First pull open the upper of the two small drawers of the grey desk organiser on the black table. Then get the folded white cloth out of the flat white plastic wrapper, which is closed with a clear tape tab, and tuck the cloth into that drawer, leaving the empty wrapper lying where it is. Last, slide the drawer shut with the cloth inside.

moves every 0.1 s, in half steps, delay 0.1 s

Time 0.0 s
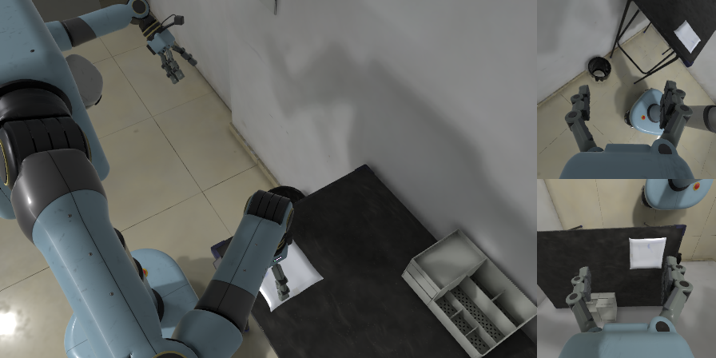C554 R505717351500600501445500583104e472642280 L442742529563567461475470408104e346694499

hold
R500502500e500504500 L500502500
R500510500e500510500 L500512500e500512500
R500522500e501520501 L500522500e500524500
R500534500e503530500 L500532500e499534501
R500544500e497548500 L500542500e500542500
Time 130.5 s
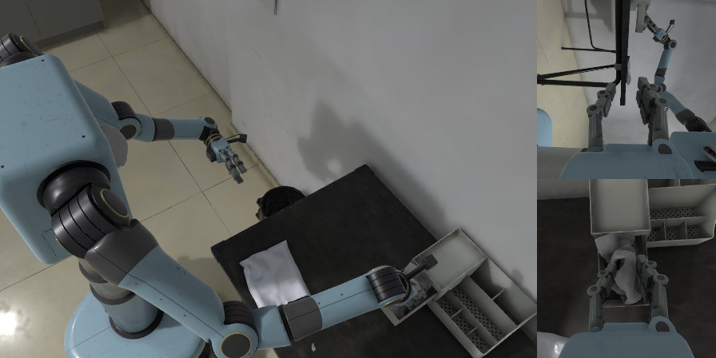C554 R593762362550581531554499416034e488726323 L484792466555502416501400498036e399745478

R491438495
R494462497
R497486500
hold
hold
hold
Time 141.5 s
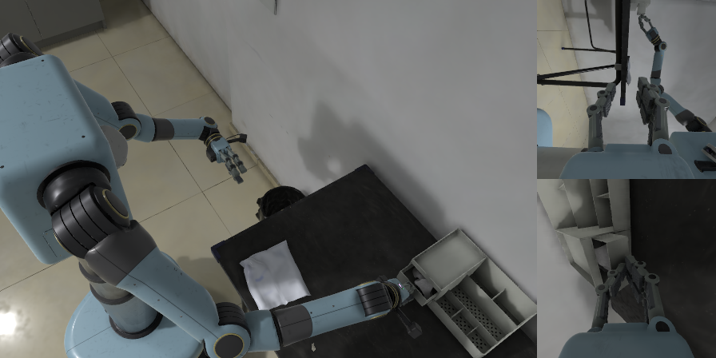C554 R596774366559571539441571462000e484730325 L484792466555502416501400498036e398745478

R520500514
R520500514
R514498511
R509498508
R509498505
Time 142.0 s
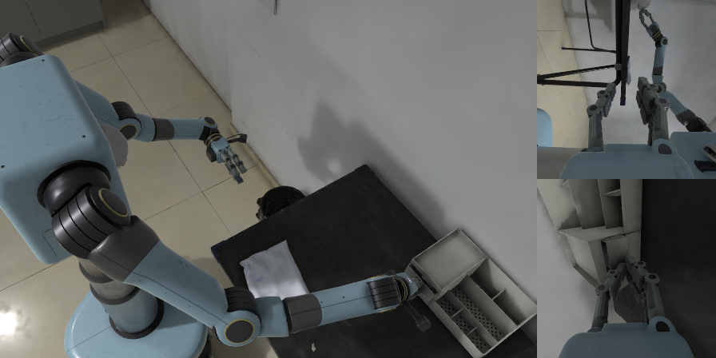C554 R602774369559571539441571462000e489729332 L484792466555502416501400498036e398745478

R509498505
R509498505
R507498504
hold
R501500501
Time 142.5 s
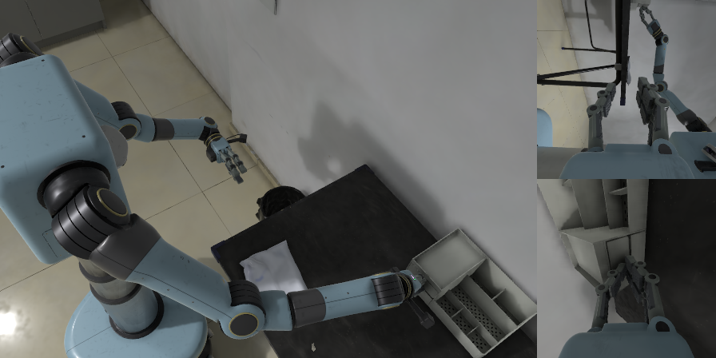C554 R604774371559571539441571462000e491727335 L484792466555502416501400498036e398745478

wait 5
R499500501
hold
hold
hold
R478492485
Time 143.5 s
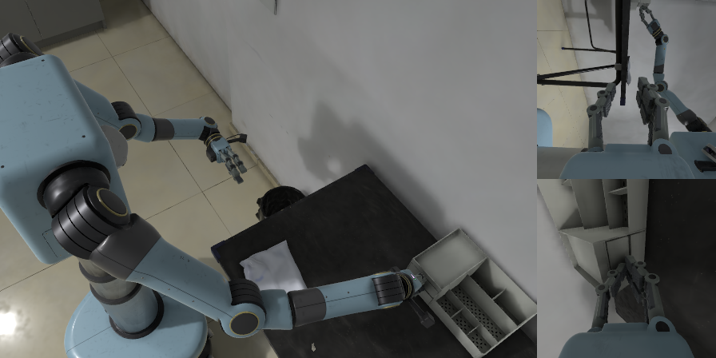C554 R604774371559571539441571462000e491727335 L484792466555502416501400498036e398745478

R455480471500500500540
R441462463500498500540
R436446466500494500540
R431438468499492501540
R430434469500492503540
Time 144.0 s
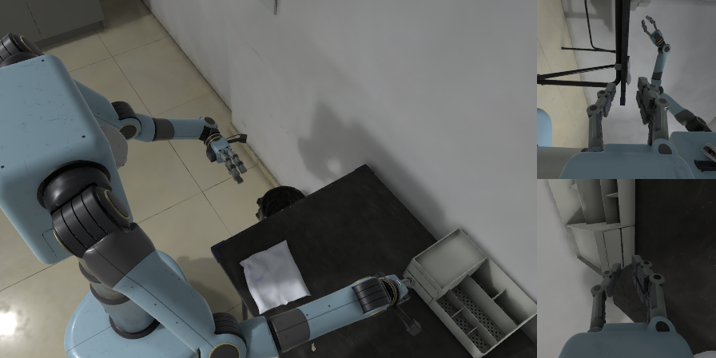C554 R591766364559571539442571460026e482729318 L484792466555502416501400499036e399745478

R430432469500492503527
R436438472500492503500
R459462485
R484486496
hold
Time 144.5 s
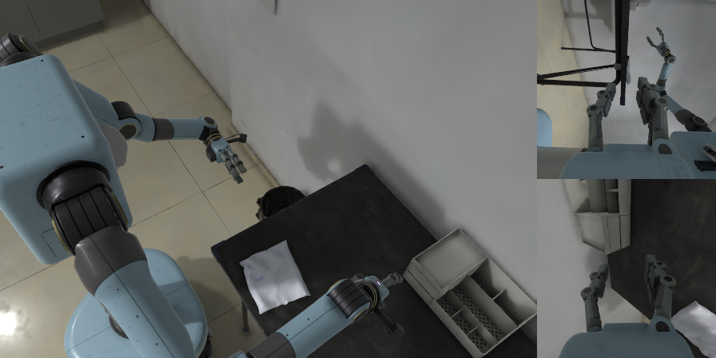C554 R576752357556572541443570457060e476711292 L484792466555502416501400498036e399745478

hold
hold
hold
R499498499
hold
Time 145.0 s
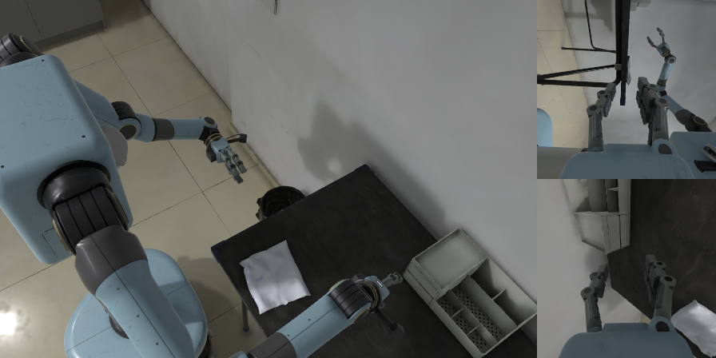C554 R576752357556572541442569457060e476711292 L484792466555502416501400498036e398745478

hold
R497498500
hold
hold
hold
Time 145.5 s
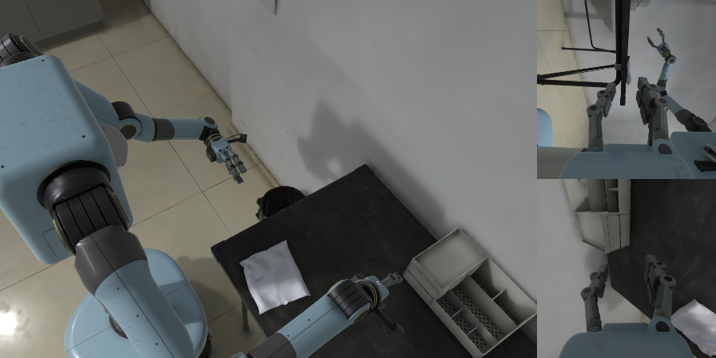C554 R576752357556572541442569457060e476710291 L484792466555502416501400498036e398745478

hold
hold
hold
hold
hold
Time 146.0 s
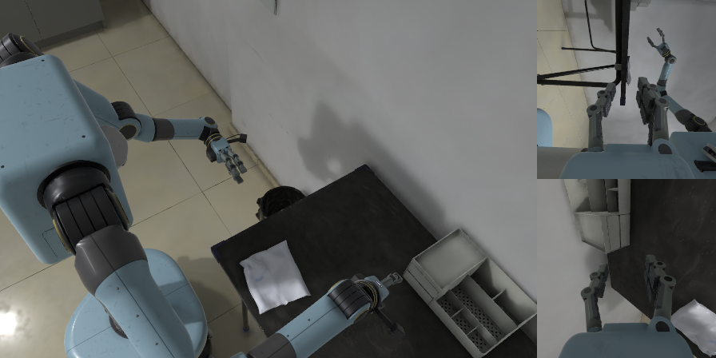C554 R576752357556572542442569457060e476710291 L484792466555502416501400498036e398745478

hold
hold
hold
hold
hold
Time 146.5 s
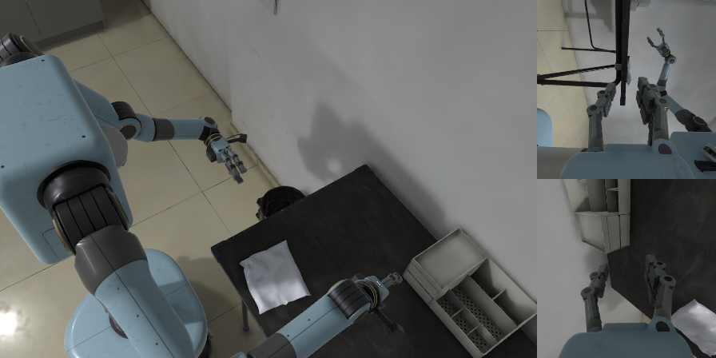C554 R576752357556572542442569457060e476710291 L484792466555502416501400498036e398745478

done
